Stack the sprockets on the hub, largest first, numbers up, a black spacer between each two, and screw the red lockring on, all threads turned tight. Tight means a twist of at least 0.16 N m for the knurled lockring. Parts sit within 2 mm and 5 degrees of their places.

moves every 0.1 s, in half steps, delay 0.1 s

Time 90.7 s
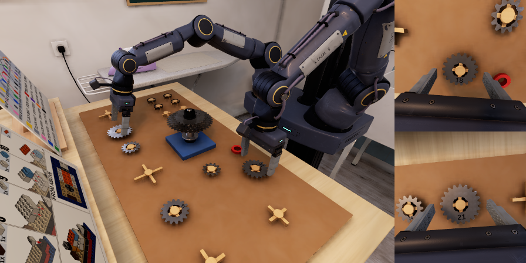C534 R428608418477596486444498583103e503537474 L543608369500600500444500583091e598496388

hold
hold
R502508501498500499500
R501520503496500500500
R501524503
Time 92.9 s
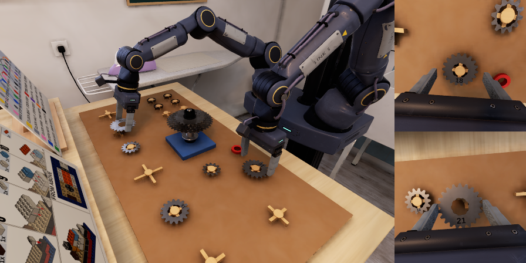C534 R434604417476596483443500582087e505528478 L543608369500600500444500583091e598496388

R587444481497494501500
R585444480497494501500
R585446480499494504500
R585446480499494504500
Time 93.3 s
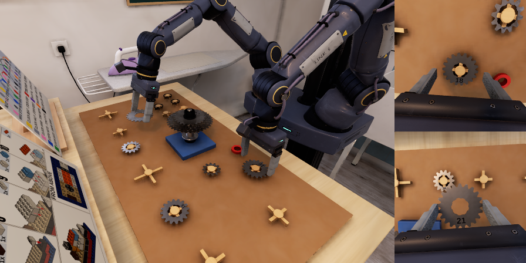C534 R453592413475595480440501580087e515512482 L543608369500600500444500583091e598496388

R585450482497494501500e538458517
R585454480497494501500e535464516
R589458477497494503500e539466511
R589466477499496504500e538470507
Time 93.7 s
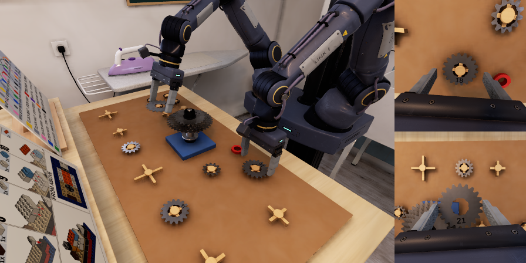C534 R471581408473594477436500577087e525502486 L543608369500600500444500583091e597496388

R588480479499496502500
R574496482499496502500
R552508489497496501500
R530516495
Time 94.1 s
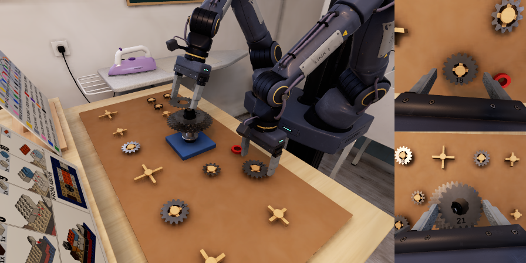C534 R490577404472593475434500575087e533496487 L543608369500600500444500583091e597496388

R513518499
R506516500
hold
hold
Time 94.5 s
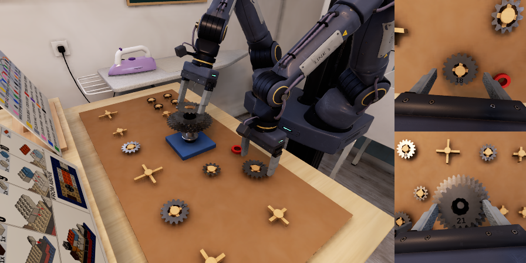C534 R494581403472593474433500574087e533496487 L543608369500600500444500583091e597496388

hold
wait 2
R499498502
hold
hold
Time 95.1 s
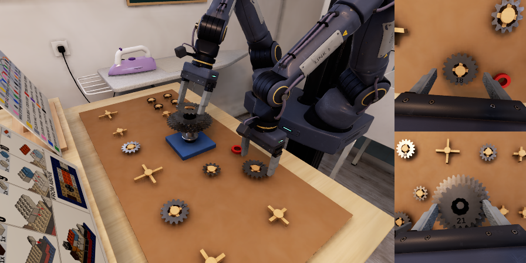C534 R494581403472593474433500574087e533496486 L543608369500600500444500583091e597496388

hold
R502502501
R504506501502500501500
R504508501
R504506501
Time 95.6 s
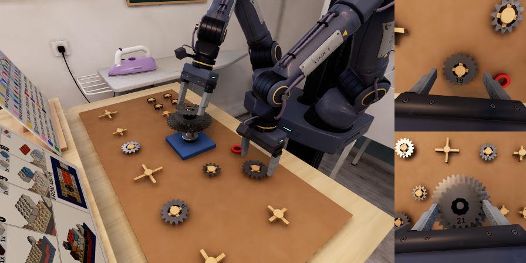C534 R494582403472593475433500574087e533496486 L543608369500600500444500583091e597496388

R501504503
R499502502499500502500
R500500500
R501500498
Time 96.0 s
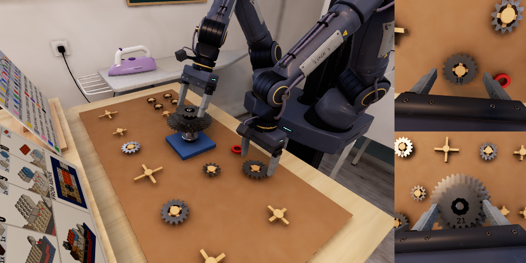C534 R494583403472593475433499574087e533496485 L543608369500600500444500583091e597496388

R500500500501500498500
R500502500504500495500
R502502501507500494500
R502504501507500494500
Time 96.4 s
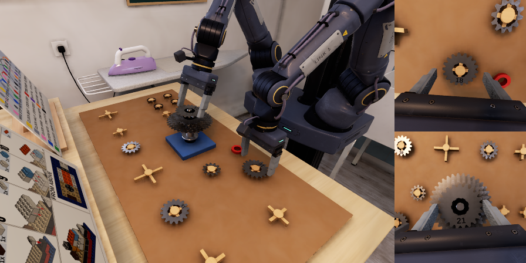C534 R493584403474594477433499574087e532497485 L543608369500600500444500583091e597496388

R504504501505500493500
R503504503505500493500
R503506503504500495500
R502510501
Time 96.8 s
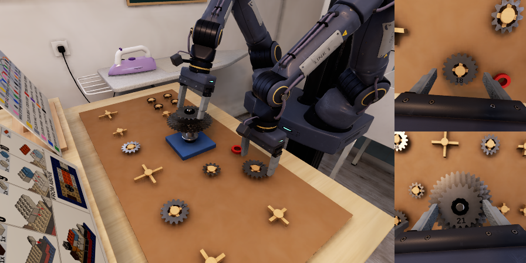C534 R493585403478596481433499574087e530498483 L543608369500600500444500583091e597496388

R502510501
R502508501
R501504503
hold
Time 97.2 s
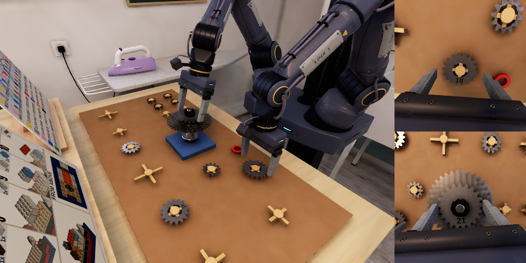C534 R493587403479596482433499574087e530499482 L543608369500600500444500583091e597496388

hold
R502500501500500500510
hold
hold
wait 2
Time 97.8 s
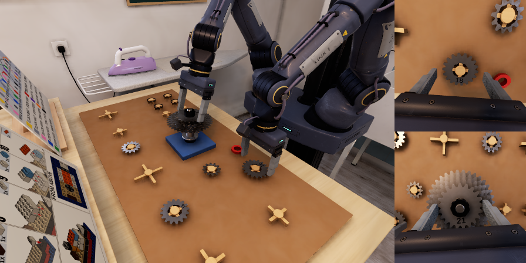C534 R493587403479596481433499574092e529499482 L543608369500600500444500583091e597496388

hold
R502492501
R502478501
R500458504500500500460
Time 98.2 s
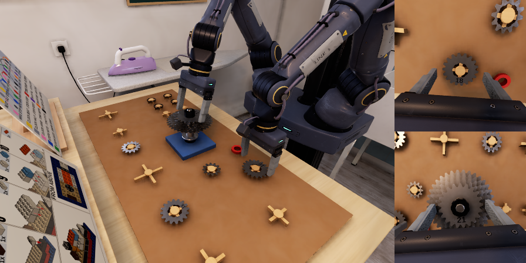C534 R494586403479596482433499574097e530499482 L543608369500600500444500583091e597496388

R497440512500500500460
R486444529503502499460
R472464553504504495464
R459492574505504493500
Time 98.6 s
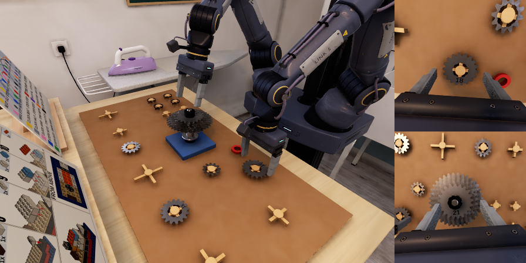C534 R491575407479596483433499575070e532497486 L543608369500600500444500583091e597496388

R454514583505504493500
R454530587507506492500
R458540584508506490500
R458546584508506490500
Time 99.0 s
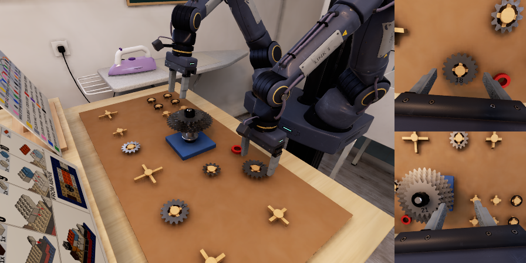C534 R481579425485598488436499577055e530497495 L543608369500600500444500583091e597496388

R457550582507506492500
R458550578507506492500
R459554581507506492500
R460554579507504492500
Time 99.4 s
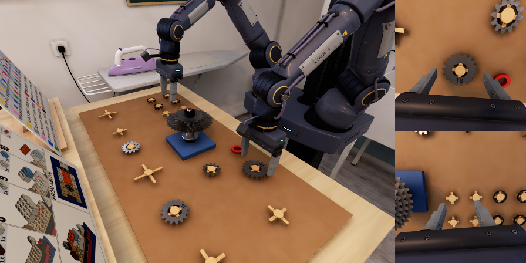C534 R471591443491599494440499580055e525500499 L543608369500600500444500583091e597496388

R459550576507504494500
R460550579507506494500
R461548575505506493500e465534518
R470540559505504493500e470532516
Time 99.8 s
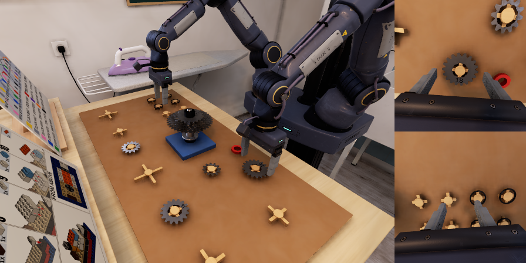C534 R461603460497600499443499582055e519505502 L543608369500600500444500583091e597496388

R479526541
R491512522503502499500
R499502508
hold
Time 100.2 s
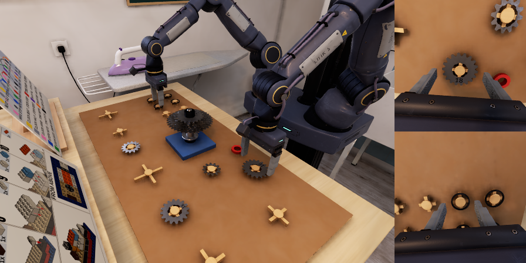C534 R457608468500600502444498583055e514510505 L543608369500600500444500583091e597496388

hold
hold
hold
R503498499
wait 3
R502510501498498499500
R501520503496498499500
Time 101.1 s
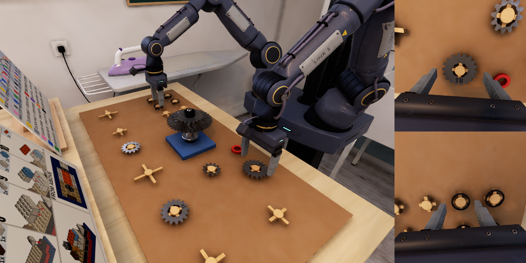C534 R457608468499600502444498583055e514510504 L543608369500600500444500583091e597496388

R501524503
R502518501
R502510501
hold
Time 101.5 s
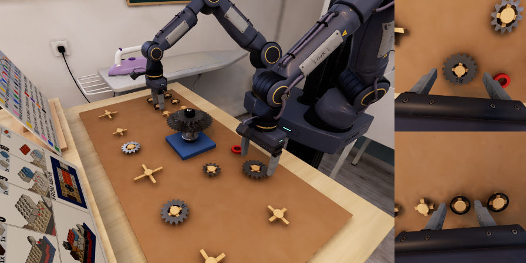C534 R457613468500600500444500583055e512512505 L543608369500600500444500583091e597496388

hold
R503498499499500502460
R503498499499500502460
R502498501500500500460
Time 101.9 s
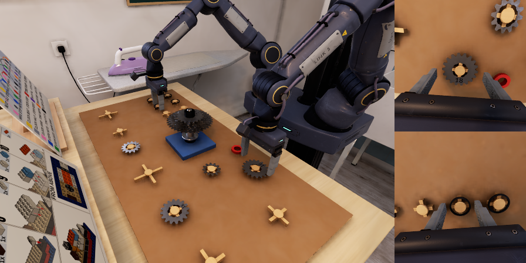C534 R457613468500600500444500583055e512512505 L543608369500600500444500583091e597496388

R502498501500500500460
R502498501500500500460
hold
R502496501
R503484499
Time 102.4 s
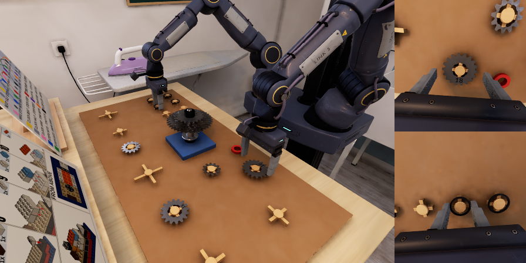C534 R457613468500600500444500583041e512512505 L543608369500600500444500583091e597496388

R505468493
R516458476
R529454455500498500500
R539454434500494500500
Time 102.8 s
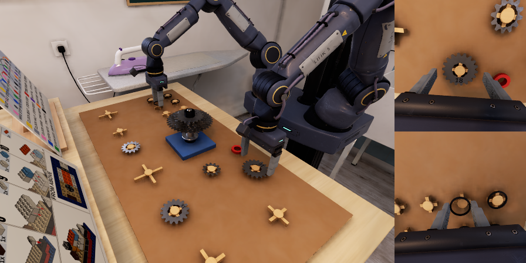C534 R458608466500600500444500583041e514510504 L543608369500600500444500583091e597496388

R545452419500494500500
R549452416500494500500
R549452416
R547454420500496500500
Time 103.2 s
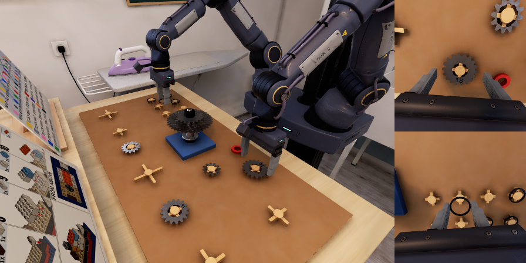C534 R467598449500600500440500580041e519505498 L543608369500600500444500583091e597496388

R548454418500494500500
R548454418500494500500
R548454418501494498500
R547456415500494500500
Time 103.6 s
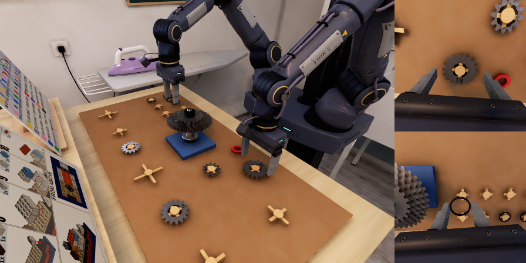C534 R478587431499600500437500578041e523503490 L543608369500600500444500583091e597496388

R546458417498494499500
R547464420498494499500
R546472424e504514452
R537490439500498500500e499516459
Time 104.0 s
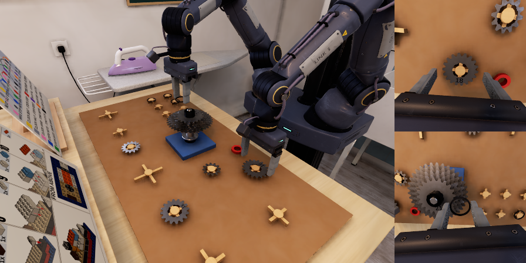C534 R488578413500600500434500575041e525503480 L543608369500600500444500583091e597496388

R525508460500498500500
R512518481
R505520493
R502512501
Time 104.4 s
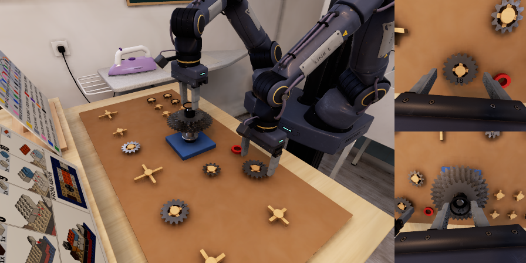C534 R494579403500600500433500574041e525506473 L543608369500600500444500583091e598496388

R501504503
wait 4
R501498503
hold
hold
hold
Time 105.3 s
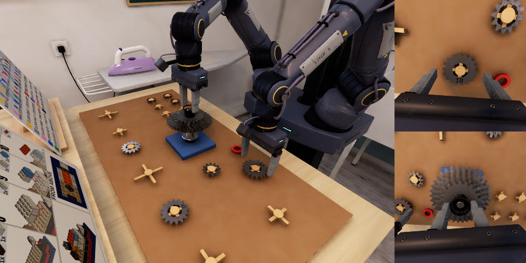C534 R494581403500600500433500574041e525506473 L543608369500600500444500583091e598496388

R501502503 L502500501
R501506503 L502504501500502500500
R501508503 L501508503
R502506501 L499508502
R502506501 L500508500
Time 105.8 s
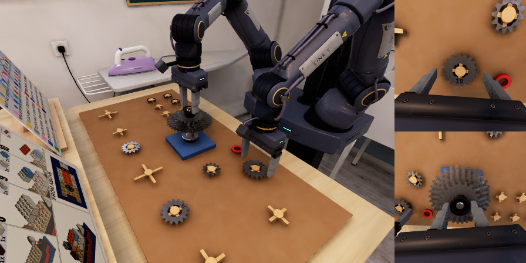C534 R494582403500600500433500574041e525506473 L543609369500600500444500583091e597496387

R502506501 L500508500
R501506503 L502506501
R501508503 L502506501
R501508503 L502508501
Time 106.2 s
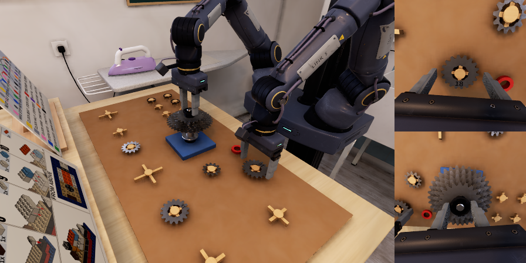C534 R494584403500600500433500574041e524507473 L543611369500600500444500583091e596497387

R501508503 L502508501
R502508501 L501506503
R502508501
R502506501
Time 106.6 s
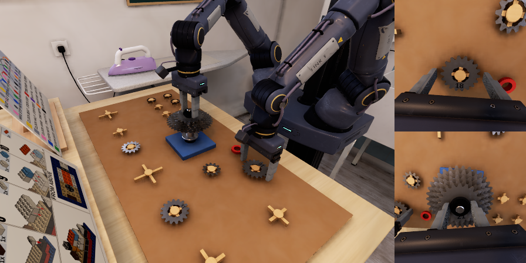C534 R494586403500600500433500574041e524507473 L543613369500600500444500583091e595498387

L502498501
hold
hold
R501500503500500500510 L500498500500500500460
L500498500500500500460
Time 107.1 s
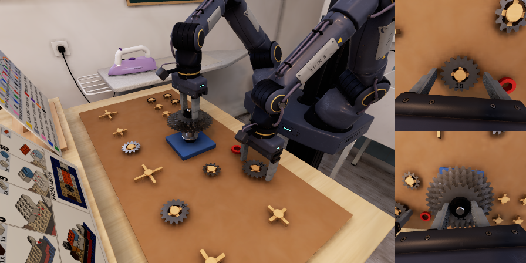C534 R494587403500600500433500574041e524507472 L543613369500600500444500583091e595498387

L502498501500500500460
hold
L501498503500500500460
L501500503500500500490
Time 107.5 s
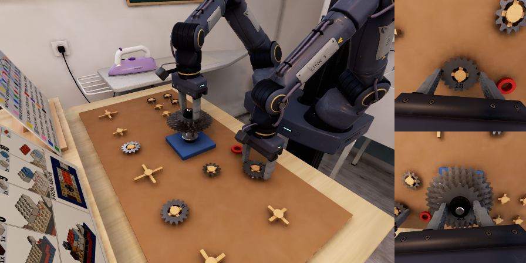C534 R494587403500600500433500574050e524507473 L543613369500600500444500583075e595498387

R502492501 L501492503500500500490
R502476501 L501478503500500500490
R502456505500500500505 L490460509499498502500
R500440515 L475446520
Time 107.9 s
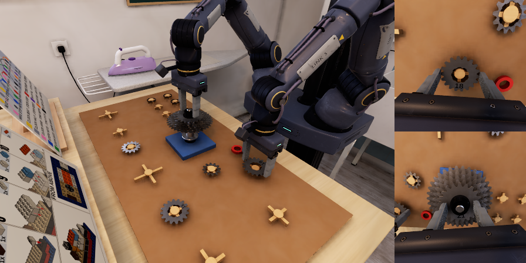C534 R494584403500600500433500574055e524507473 L543610369500600500444500583075e596497387

R493448534 L457438532497496501500
R487478559500502500500 L444434542497494503500
R483510581502504501500 L438432548497494503500
R480530593502506501500 L436432548497494503500
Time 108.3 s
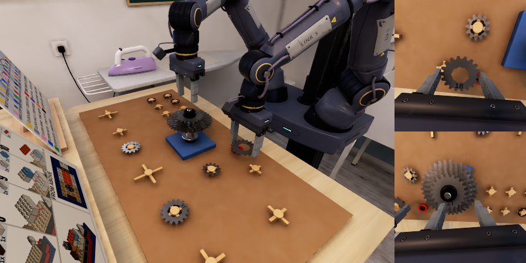C534 R491576413500600500434500575056e526502480 L532596377499600498441501581075e597495393

R478540597500506500500 L433434549498494506500
R479542595500506500500 L433440549498494506500
R479544595 L430446552498494506500
R479544595500504500500 L426452556497494503500
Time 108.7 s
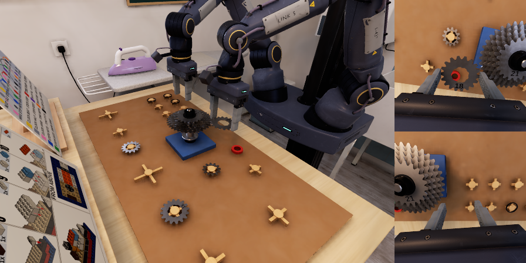C534 R486585433500600501437499578056e527499493 L517583387496600496437501578075e593495399

R478546597500506500500 L423466558497494503500
R479544595502506501500 L424484556499494504500
R481546596502506501500 L433496549499496504500
R481544591502506501500 L454508533499496504500
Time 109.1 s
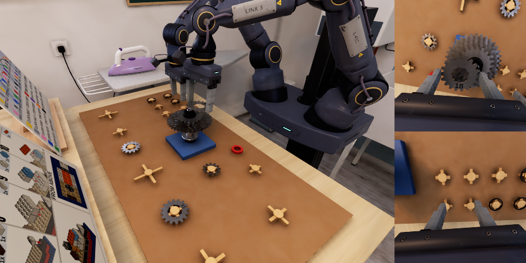C534 R480596455500600501440499580056e528498503 L499577400494600494434501575075e581501407

R481544591502506501500 L475516520
R481542589 L490520509
R485534574500504500500 L499516502
R491522550e492510520 L503508499
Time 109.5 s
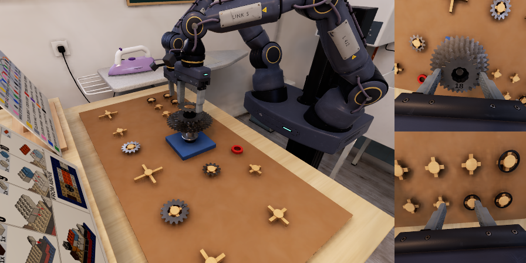C534 R476606475500600502443499582056e527499510 L494580403493600493433500574075e575506410

R496512526e494506515
R501502509
hold
R503498499
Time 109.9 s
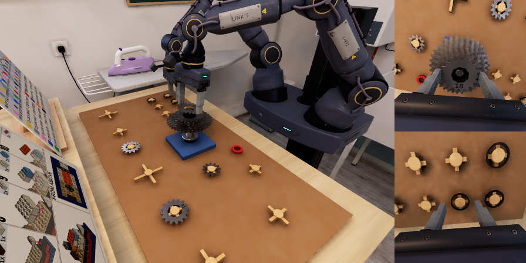C534 R474608480500600501444499583056e526500513 L494581403493600493433500574075e575506410

hold
hold
hold
R503496497 L505498498
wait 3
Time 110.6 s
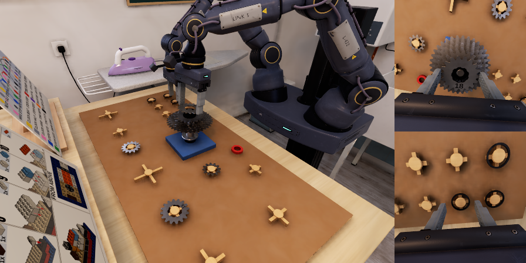C534 R474608479500600502444499583056e526500513 L494581403493600493433500574075e575506410

hold
R503502499499502502500 L501502498
R502506501497502501500 L501506498498500499500
R504508501 L502506501
R502508501 L502504501
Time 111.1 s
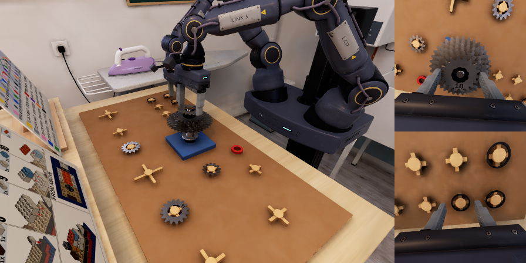C534 R474609480500600500445499583056e525500513 L494582403493599492433501574075e574506410

R502508501 L503504499
R502508501
R504508501 L501500498
R502508501 L501500498
